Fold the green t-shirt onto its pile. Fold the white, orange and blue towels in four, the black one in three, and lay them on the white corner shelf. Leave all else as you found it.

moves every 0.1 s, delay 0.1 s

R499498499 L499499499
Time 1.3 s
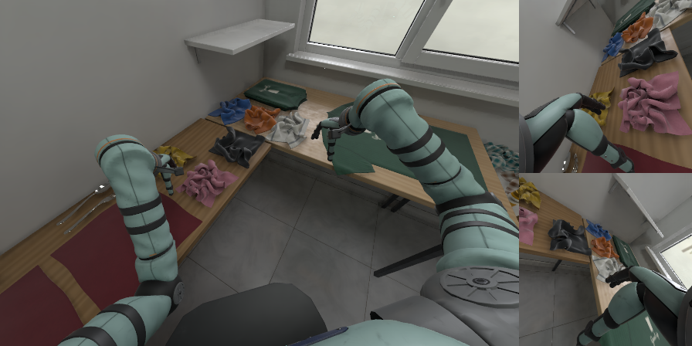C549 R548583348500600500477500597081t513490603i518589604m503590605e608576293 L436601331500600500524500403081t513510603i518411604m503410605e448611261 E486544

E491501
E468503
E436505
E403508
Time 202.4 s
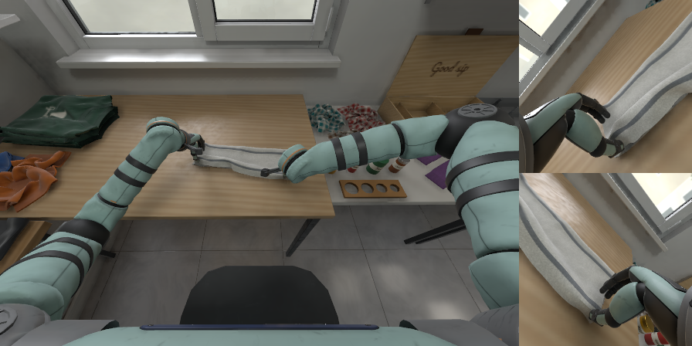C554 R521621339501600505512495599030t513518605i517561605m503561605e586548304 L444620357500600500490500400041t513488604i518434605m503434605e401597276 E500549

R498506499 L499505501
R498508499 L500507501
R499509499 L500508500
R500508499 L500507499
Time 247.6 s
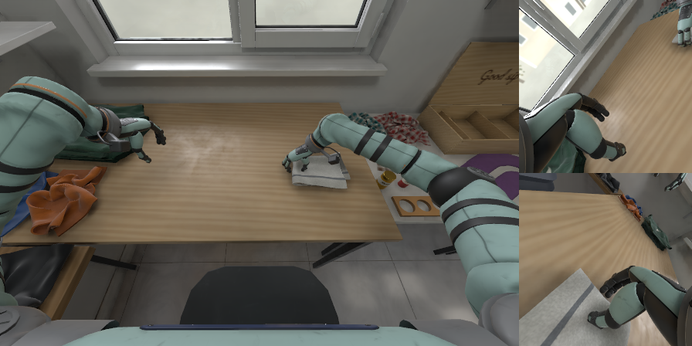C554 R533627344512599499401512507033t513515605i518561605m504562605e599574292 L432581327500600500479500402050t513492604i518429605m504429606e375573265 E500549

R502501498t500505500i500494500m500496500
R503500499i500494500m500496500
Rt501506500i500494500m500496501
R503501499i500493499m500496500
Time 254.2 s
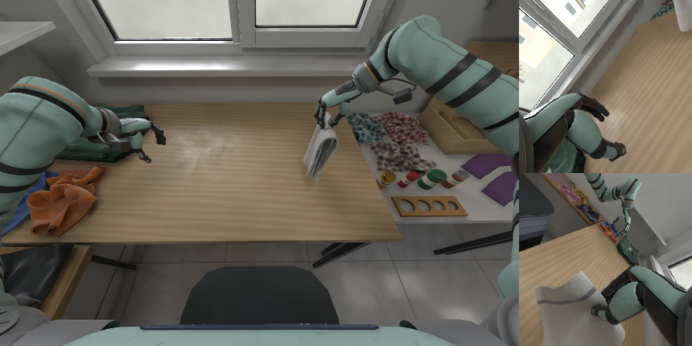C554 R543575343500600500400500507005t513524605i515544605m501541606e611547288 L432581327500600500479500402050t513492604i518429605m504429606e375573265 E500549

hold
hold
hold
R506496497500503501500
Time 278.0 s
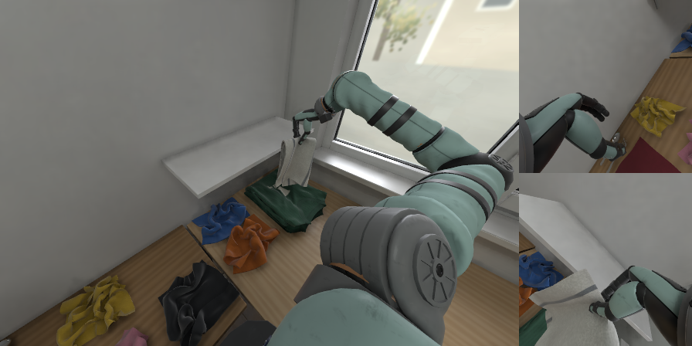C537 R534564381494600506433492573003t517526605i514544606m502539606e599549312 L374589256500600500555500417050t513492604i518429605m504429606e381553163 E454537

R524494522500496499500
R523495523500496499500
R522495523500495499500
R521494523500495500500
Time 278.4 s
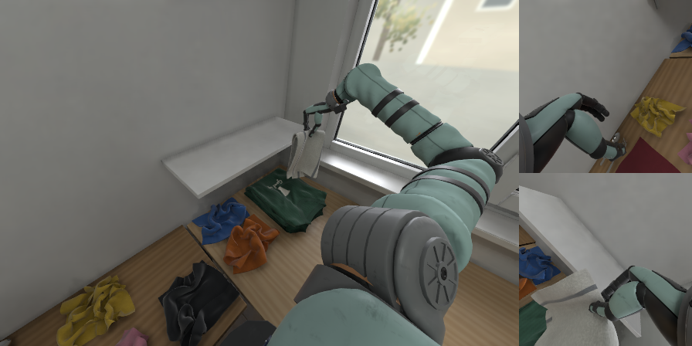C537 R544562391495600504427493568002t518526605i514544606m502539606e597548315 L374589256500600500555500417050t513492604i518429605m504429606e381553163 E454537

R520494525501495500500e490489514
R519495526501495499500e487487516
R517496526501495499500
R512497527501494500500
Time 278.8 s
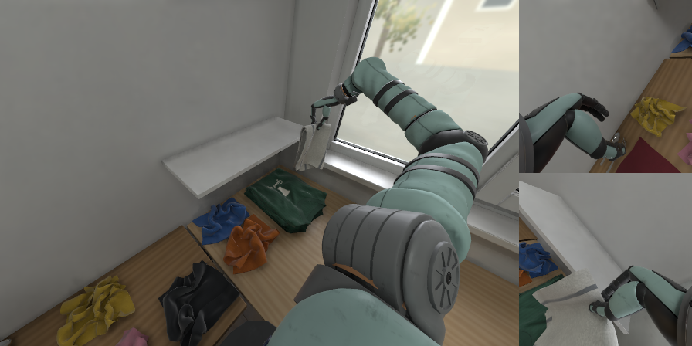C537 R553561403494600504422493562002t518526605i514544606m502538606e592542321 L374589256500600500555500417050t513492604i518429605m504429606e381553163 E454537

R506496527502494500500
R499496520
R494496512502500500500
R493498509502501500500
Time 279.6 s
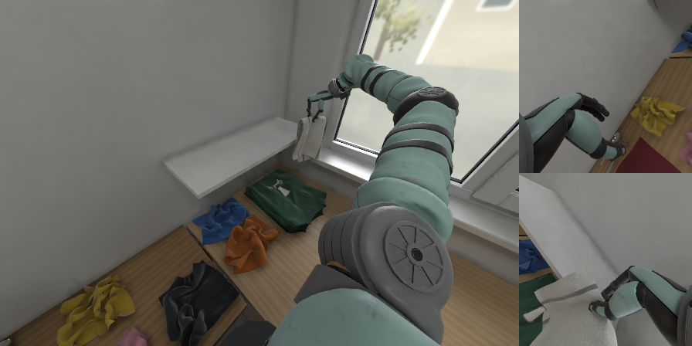C537 R551560418493600507418490557002t519527605i514544606m502538606e578527332 L374589256500600500555500417050t513492604i518429605m504429606e381553163 E454537

R487500513502500501500e486508513
R485500514502500501500e483507513
R481500516504500502500e482508514
R479501519506500503500e480510514
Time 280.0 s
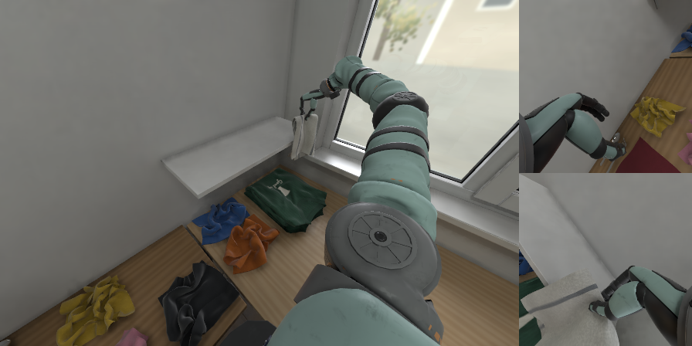C538 R545561425491599509418487556002t519527605i514544606m502538606e572530337 L374589256500600500555500417050t513492604i518429605m504429606e381553162 E454537

R478504520507501504500e482513513
R478507520508501505500e485515510
R478508520509501505500e486516509
R478508520510502505500e488517508
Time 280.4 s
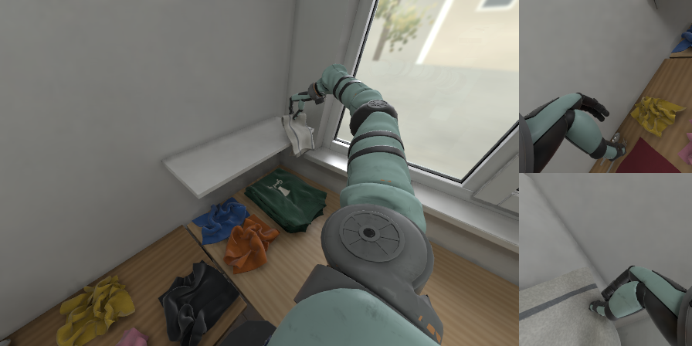C538 R535564435485597520420476555002t519527605i514545606m502539606e564535343 L375589256500600500555500417050t513492604i518429605m504429606e381553162 E454537

R479509519510502505500e487517508
R481508516509502504500e487516508
R490504509i502483493
hold
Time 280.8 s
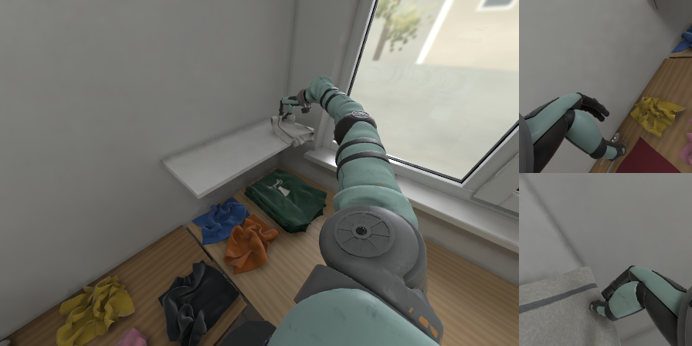C538 R526568444480593532423465553002t519528605i514545606m502539606e558542347 L375589256500600500555500417050t513492604i518429605m504429606e381553162 E454537

R500497498
R501497497501500501500
R501498498
hold
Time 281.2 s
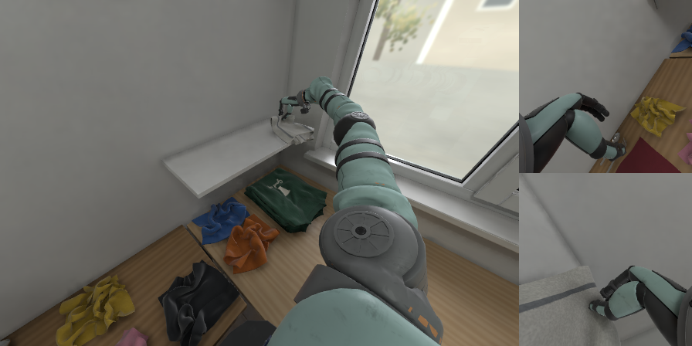C538 R526568444479592533423463553002t519528605i517545606m502539606e557543347 L375588256500600500555500417050t513492604i518429605m504429606e381553162 E454537

hold
hold
hold
R499497497
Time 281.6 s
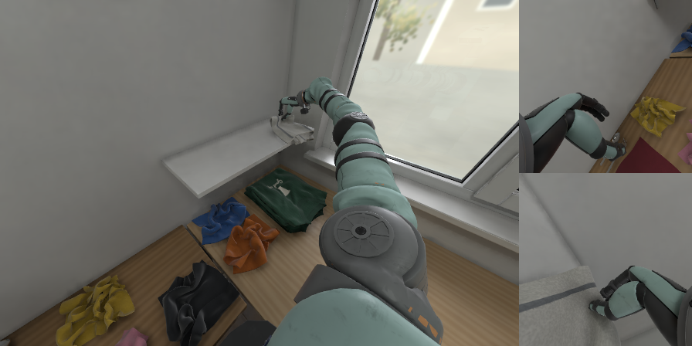C538 R526568444479592533423463553002t519528605i517545606m502539606e557543347 L375588256500600500555500417050t513492604i518429605m504429606e381553162 E454537

hold
R500497497
hold
hold
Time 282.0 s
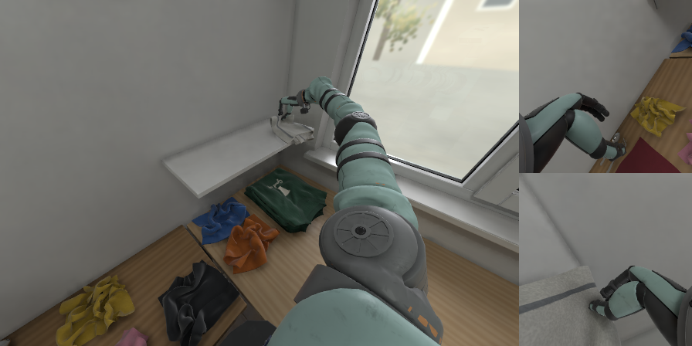C538 R526568444479592533423463553002t519528605i517545606m502539606e558543347 L375588256500600500555500417050t513492604i518429605m504429606e381553162 E454537

R497499501501500500500
R494500504502501501500
R491502507504502502500
R489503509505502502500
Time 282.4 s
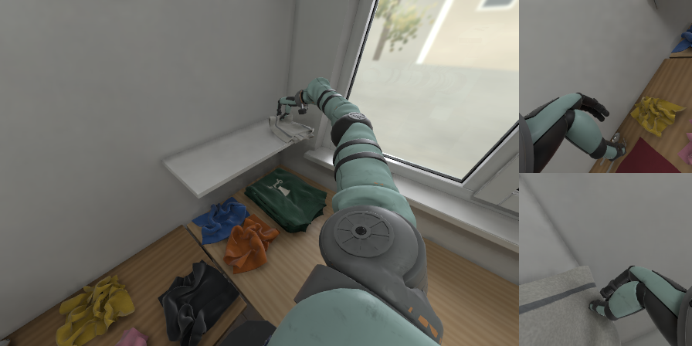C538 R524569446478591535424462553002t519528605i517545606m502539606e556544348 L375588256500600500555500417050t513492604i518429605m504429606e381553162 E454537

R488503509505502502500
R488503509505502503500
R489503510506502503500
R489503509506502502500
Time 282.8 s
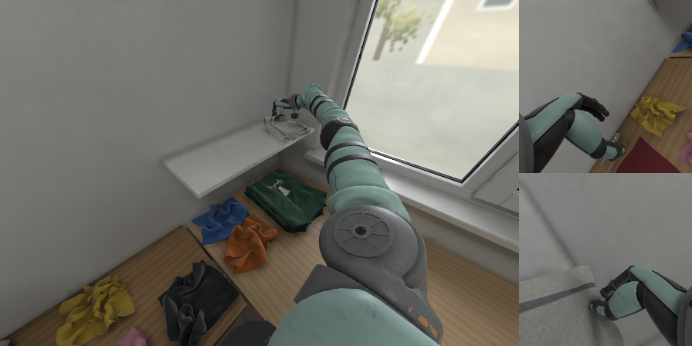C538 R519571451476587542427455552002t519528605i517545606m502539606e550547349 L375588256500600500555500417050t513492604i518429605m504429606e381553162 E454537

R491503506504501502500e468503504
R493501503503501502500e468500503
Re485500500
R499498499
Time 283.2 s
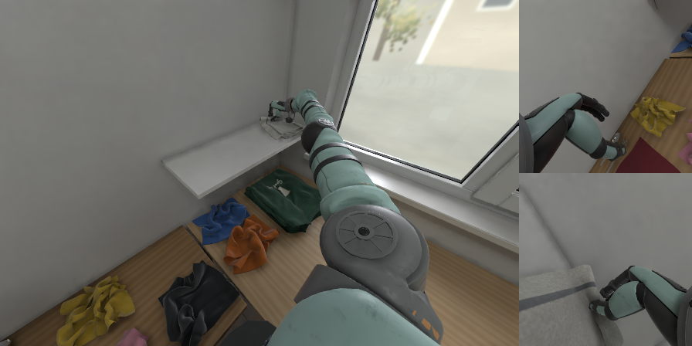C538 R515573454474584547430450550002t519528605i517545606m502540606e539549351 L375589256500600500555500417050t513492604i518429605m504429606e381553162 E454537

hold
hold
hold
hold
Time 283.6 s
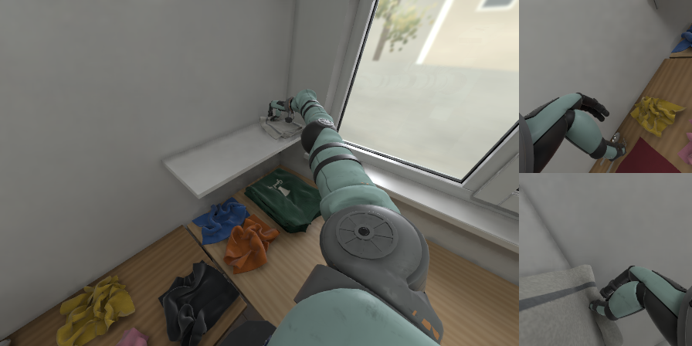C538 R515573454474584547430450550002t519528605i517545606m502540606e538549351 L375589256500600500555500417050t513492604i518429605m504429606e381553162 E454537

R500497498t496517493i499486494m502495496
R501495498t494504498i500500499m501507499
R503494498t494488500i501517500m501523500
R503494497t494482500i501517499m500524499e511500499
R503494497t495481500i501521498m502519499e516501497
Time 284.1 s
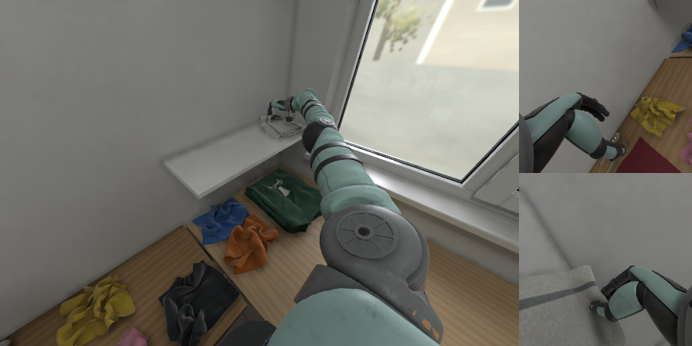C538 R515572454474584548429450550011t517526604i517551607m502549606e540548351 L375589256500600500555500417050t513492604i518429605m504429606e381553162 E454537

R502494496t498490500i501511499m501510499
R502495496t499497500
R502494496
R501494496i500499500
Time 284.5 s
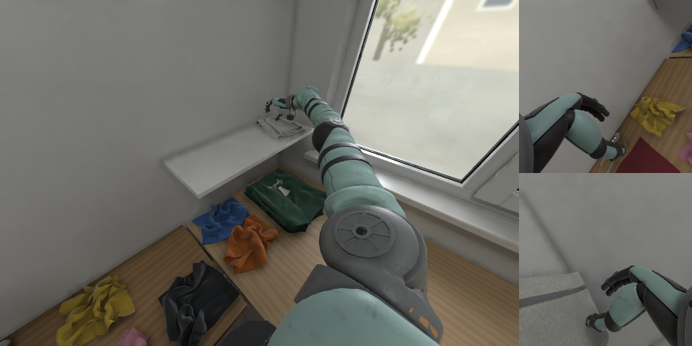C538 R516570454475584548430450550046t513510604i518569605m503568605e546548350 L375589256500600500555500417050t513492604i518429605m504429606e381553162 E454537

R502494496
R502494496
R502493496500500500500e504502499 Le501501501
R502488495499501500500
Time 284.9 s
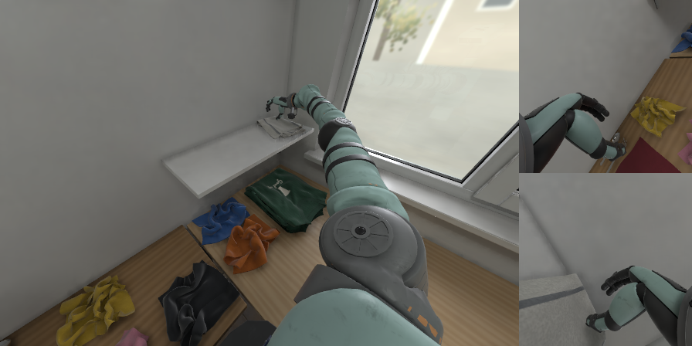C538 R517568453475584548429450550045t512510604i518568605m503568605e550547350 L375589256500600500555500417050t513492604i518429605m504429606e381553162 E454537

R502483493498502500500
R502476489497502499500
R503471484496503499500
R502472478495505499500
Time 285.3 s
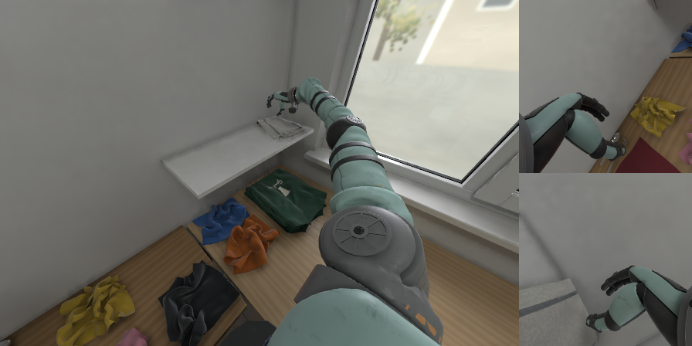C538 R518562450476586545430452554045t512510604i518568605m503568605e555545348 L375589256500600500555500417050t513492604i518429605m504429606e381553162 E454537

R502477473493506500500
R500481470493506500500
R498484469494506499500
R497487468494505499500
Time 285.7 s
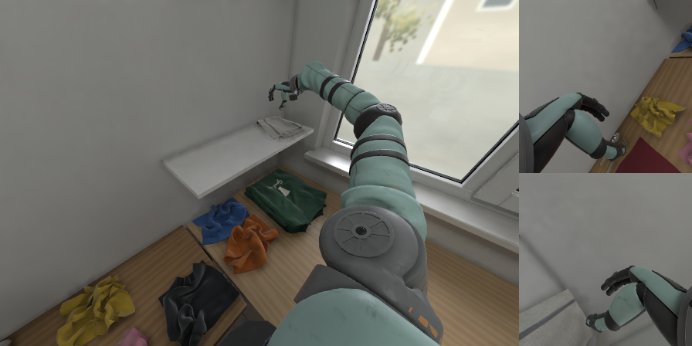C538 R518552440481590540435458564045t512510604i518568605m503568605e568536342 L375589256500600500555500417050t513492604i518429605m504429606e381553162 E454537

R497489467494505500500
R496492467495505500500
R496494467495504500500
R497495473495503500500
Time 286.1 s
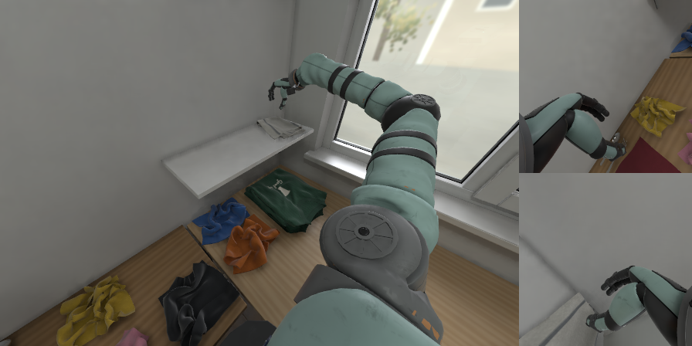C538 R517548426485593534441464572045t512510604i518568605m503568605e577530334 L375589256500600500555500417050t513492604i518429605m504429606e381553163 E454537

R498497481
R498498489498500500500
hold
hold
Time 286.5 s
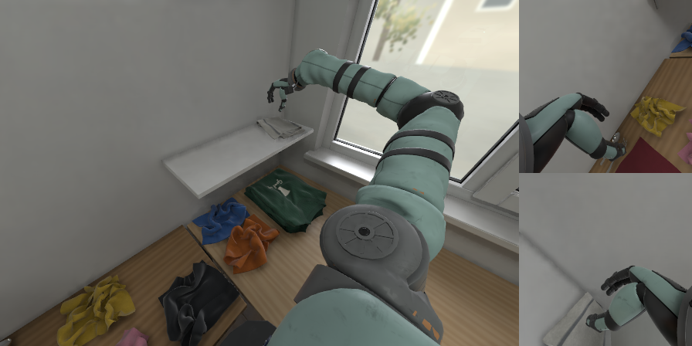C537 R515547417487594530443468576045t512510604i518568605m503568605e580528331 L374589256500600500555500417050t513492604i518429605m504429606e381553163 E454537

R501498499500500500500
hold
R500499498
R497504499498501499500
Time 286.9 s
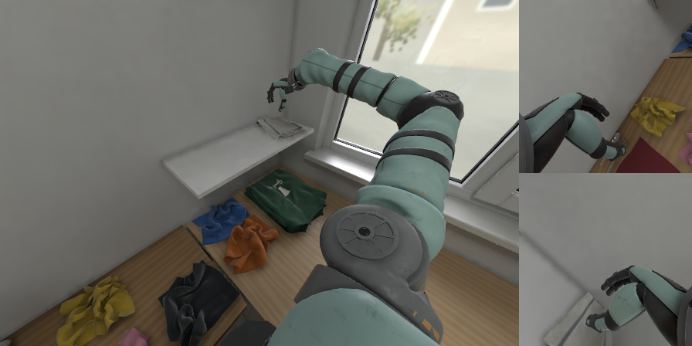C538 R516547417487594530443468576045t512510604i518568605m503568605e580528330 L375589256500600500555500417050t513492604i518429605m504429606e381553162 E454537

R494510500496503499500
R491517500494504498500
R489523500491504497500
R489526501490505497500
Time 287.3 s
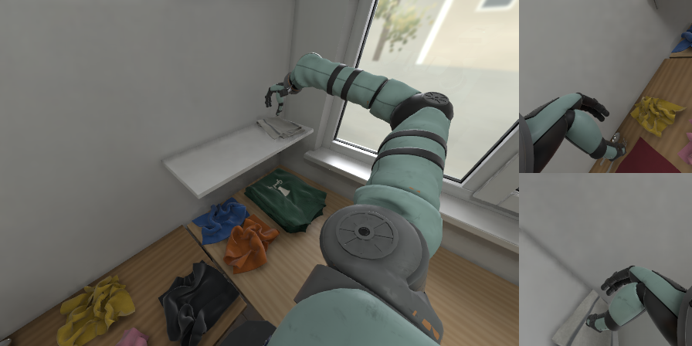C537 R513553417489596525446474580045t512510604i518568605m503568605e578529333 L374589256500600500555500417050t513492604i518429605m504429606e381553163 E454537

R491526501491505497500
R493526501492505497500
R495527501492504498500
R497527501494503498500
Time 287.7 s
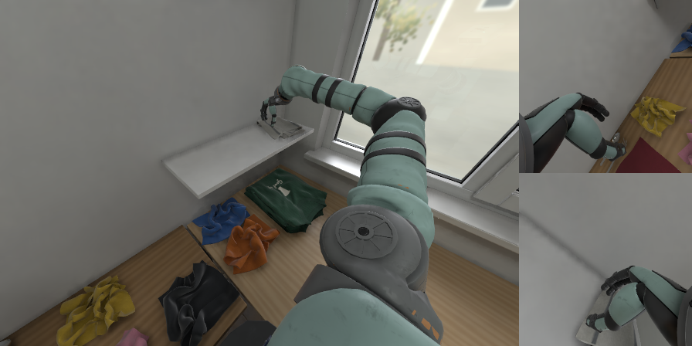C538 R509565418495599511451488586045t512510604i518568605m503568605e572533339 L375589256500600500555500417050t513492604i518429605m504429606e381553162 E454537

R498526502496502497500
R498521501497501498500
R500514500498500499500
R503507500499498499500
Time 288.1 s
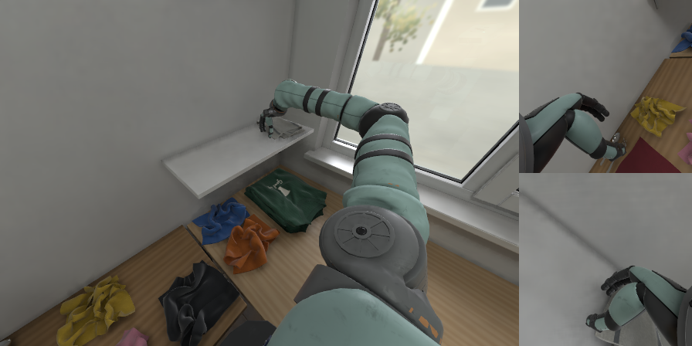C538 R508577419499600503454497589045t512510604i518568605m503568605e568536342 L375589256500600500555500417050t513492604i518429605m504429606e381553162 E454537

R506501502500496500500
R509498503500493500500
R511498504500491500500
R512498505500490500500
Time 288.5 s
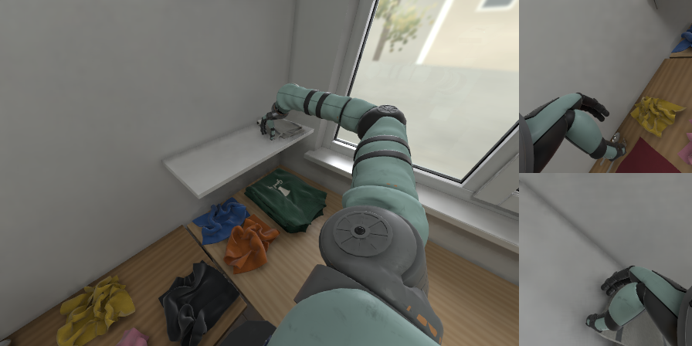C538 R510580420499600502448498585045t512510604i518568605m503568605e568538342 L375589256500600500555500417050t513492604i518429605m504429606e381553162 E454537

R512498505500490500500
R512499505500490500500
R512499504500490500500
R510498502501492500500
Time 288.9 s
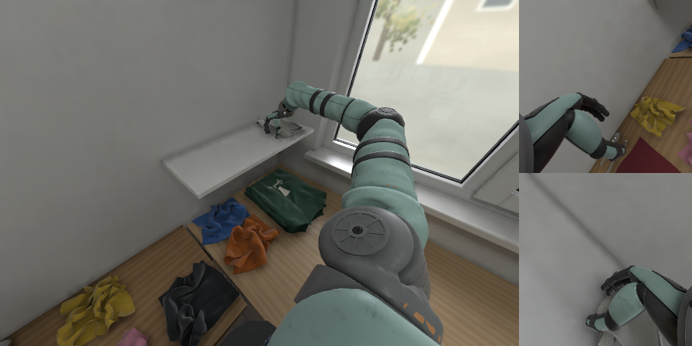C538 R515580423499600501435498576045t512510604i518568605m503568605e568539342 L375589256500600500555500417050t513492604i518429605m504429606e381553162 E454537

R508498501501495500500
R504498500500497500500
hold
hold
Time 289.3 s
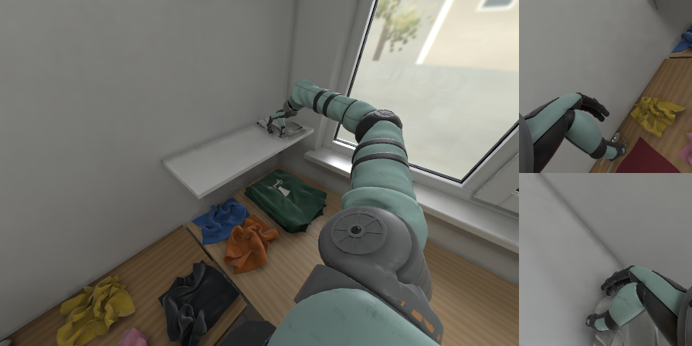C538 R518580424498600501429498570045t512510604i518568605m503568605e568540343 L375589256500600500555500417050t513492604i518429605m504429606e381553162 E454537

R497492495500502500500
R493485491501503501500
R490477486502504501500
R489472482502506502500
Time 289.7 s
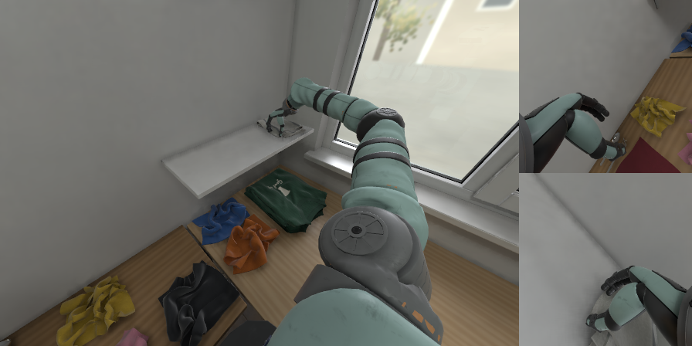C538 R517577422498600502430497571045t512510604i518568605m503568605e569539342 L375589256500600500555500417050t513492604i518429605m504429606e381553162 E454537

R493470478502507503500
R498471475503507503500
R501477471503508502500
R504483467502510502500
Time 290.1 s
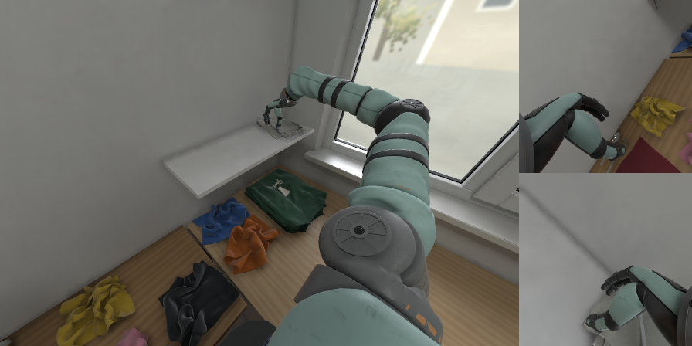C538 R514565414495600507438492578045t512510604i518568605m503568605e575532336 L375589256500600500555500417050t513492604i518429605m504429606e381553162 E454537

R507489465502511502500
R510494464501512501500
R512497465500512501500
R513498466500511501500e517490475
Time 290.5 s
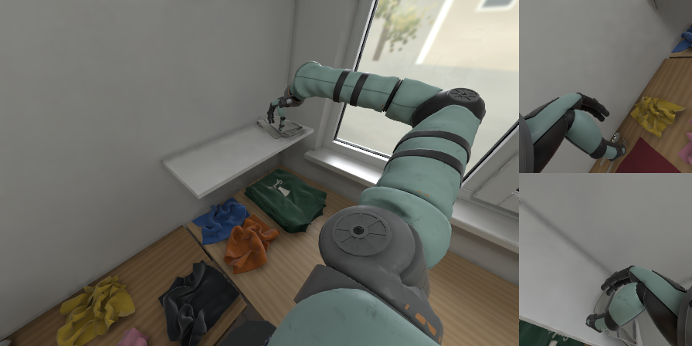C537 R516560400494599512453487587045t512510604i518568605m503568605e585525325 L375589256500600500555500417050t513492604i518429605m504429606e381553163 E454537

R511498473500508501500
R509498481500506500500
R506499490
hold
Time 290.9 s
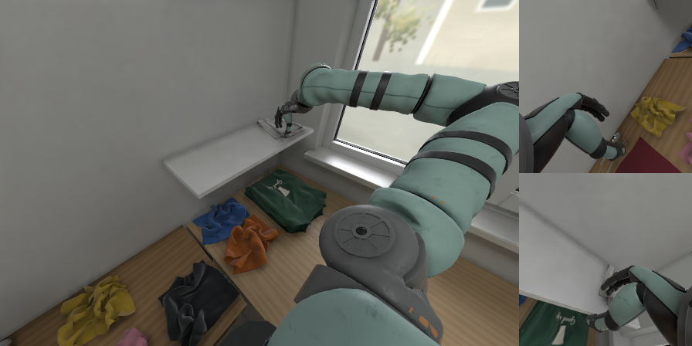C537 R520560388495599514465485592045t512510604i518568605m503568605e590521316 L374589256500600500555500417050t513492604i518429605m504429606e381553163 E454537

hold
R500499499
R501499498t500503500i500497500m500497500
R505501492499502500500t500502500i500498500m500499500
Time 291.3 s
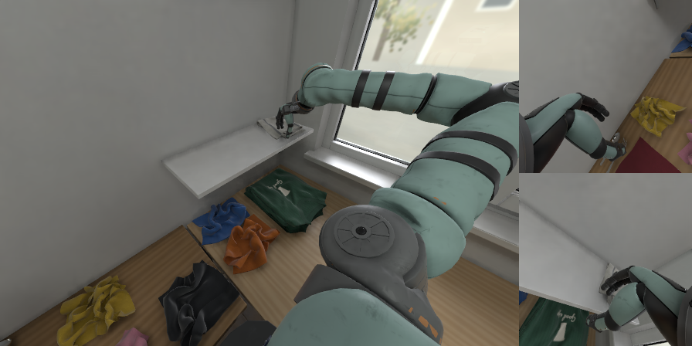C537 R521560387495599513465486593045t512510604i518568605m503568605e591521315 L374589256500600500555500417050t513492604i518429605m504429606e381553163 E454537

R508505485499504500500t501509499i499495499m500497499
R512509478499505500500t500501500i500499500m500499500
R514514473498506500500t500507500i500495500m500497500
R512521472497509499500t500499500i500500501m500499500
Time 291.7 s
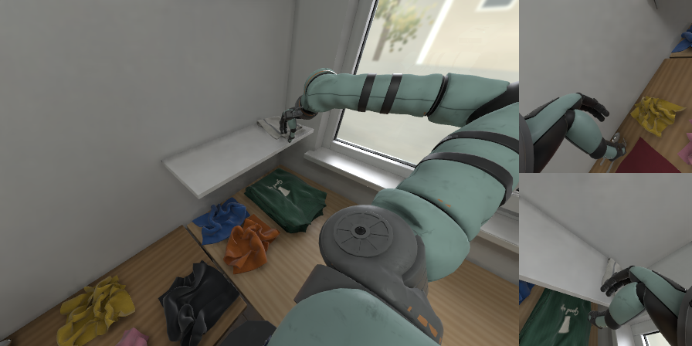C537 R524563382496599512470487595036t513516604i518564605m503566605e593519310 L374589256500600500555500417050t513492604i518429605m504429606e381553163 E454537

R509529473496510499500t500505500i500497500m500498500
R501536480497508499500t500498500i500501500e498501503
R493541487498506499500e494506517
R491544492498505500500e491509524
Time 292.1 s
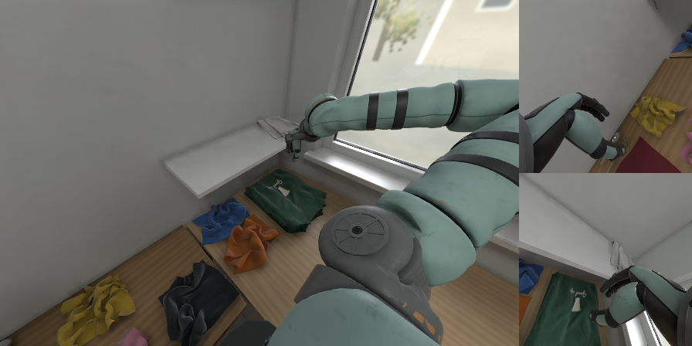C537 R527576371498600509483491598032t513518604i518562605m503564605e594517306 L374589256500600500555500417050t513492604i518429605m504429606e381553163 E454537

R491544493498504500500
R492544493499503500500
R492543493499503500500
R492543492499504500500
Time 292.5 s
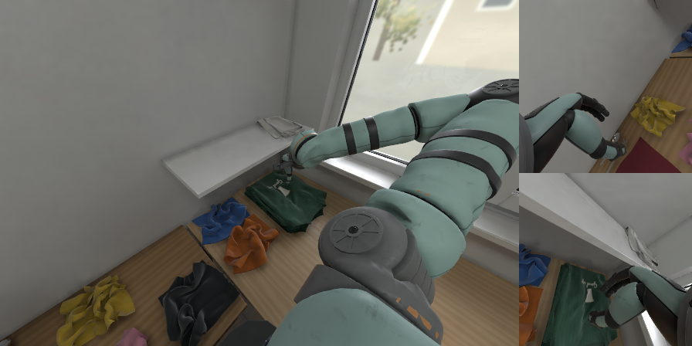C538 R523596367499600507489493599035t513515604i518563605m504563605e590521317 L374589256500600500555500417050t513492604i518429605m504429606e381553163 E454537

R492544493499504500500
R489543497499503500500
R485541501500502500500
R482540504500502500500
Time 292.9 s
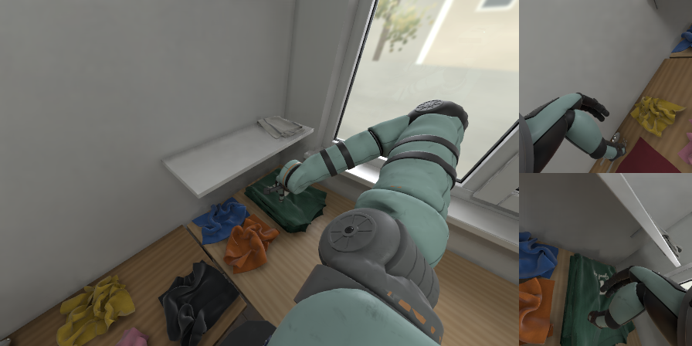C537 R519617365499600505495495600035t513515604i518563605m504563605e582533331 L374589256500600500555500417050t513492604i518429605m504429606e381553163 E454537

R480539507500502500500
R478537510500502500500e473536521
R477535511500502500500e471533517
R476534513500501500500
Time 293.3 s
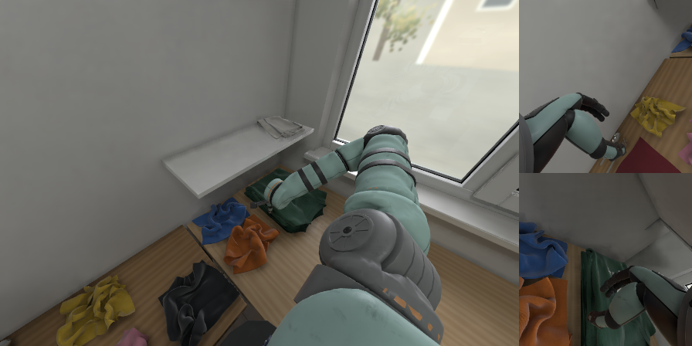C538 R510635369500600504498496600035t513515604i518563605m504563605e572550342 L375589256500600500555500417050t513492604i518429605m504429606e381553163 E454537

R477534514
R479529514
R481524514
R485517511
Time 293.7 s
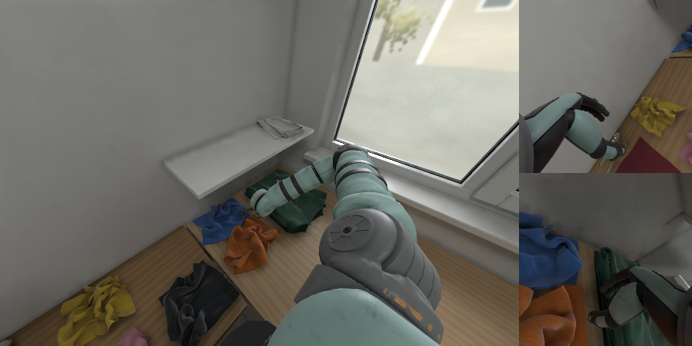C537 R500651375500600503499497600035t513515604i518563605m504563605e560564346 L375589256500600500555500417050t513492604i518429605m504429606e381553163 E454537

R489511508
R494505505
hold
hold
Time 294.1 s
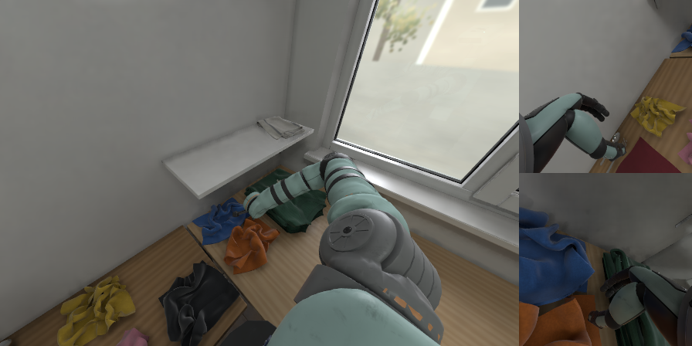C537 R494658379500600503499497600035t513515604i518563605m504563605e555570347 L375589256500600500555500417050t513492604i518429605m504429606e381553162 E454537

hold
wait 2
R501499500
R502499501
hold
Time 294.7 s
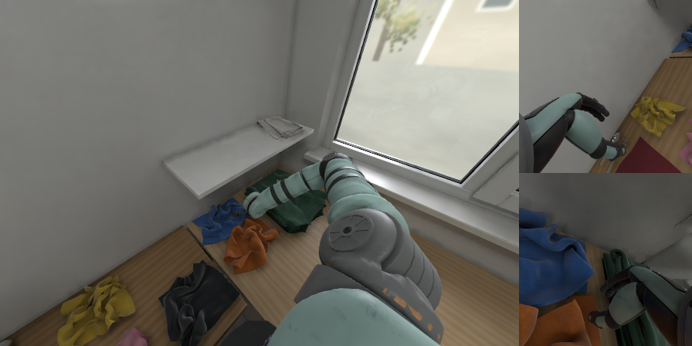C537 R494658379500600504499496600035t513515604i518563605m504563605e555571347 L375589256500600500555500417050t513492604i518429605m504429606e381553163 E454537

hold
hold
R500506505
R500512509
R500509506
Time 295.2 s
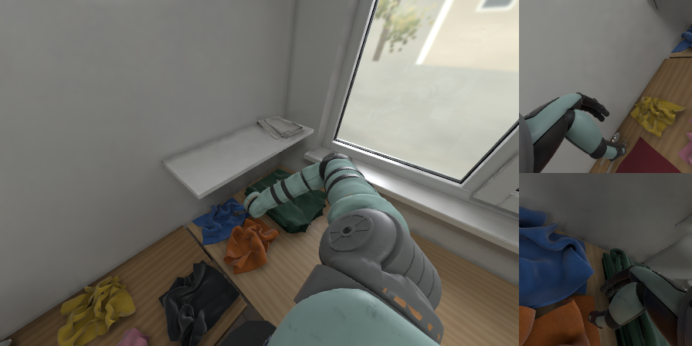C537 R494659381500600504499496600035t513515604i518563605m504563605e554571347 L375589256500600500555500417050t513492604i518429605m504429606e381553163 E454537

hold
hold
hold
hold
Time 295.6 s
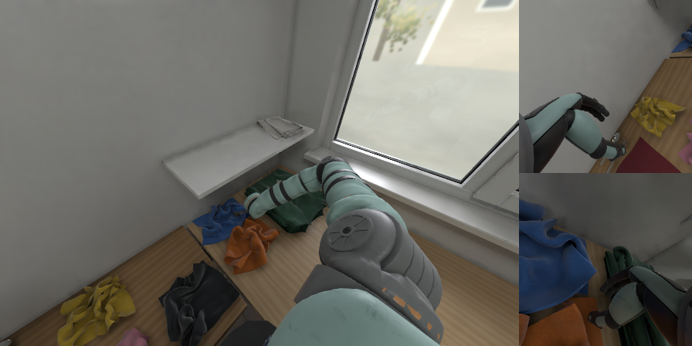C537 R494662382500600504499496600035t513515604i518563605m504563605e553573346 L375589256500600500555500417050t513492604i518429605m504429606e381553162 E454537

R501500498
R501502497
R501505497
R501507496e495503501
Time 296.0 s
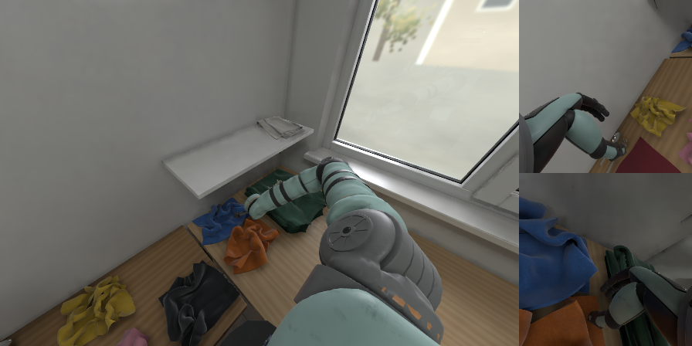C537 R495663382500600504499496600035t513515604i518563605m504563605e553574346 L375589256500600500555500417050t513492604i518429605m504429606e381553163 E454537

R501507497e494504501
R500507499
R501505499
R501504499
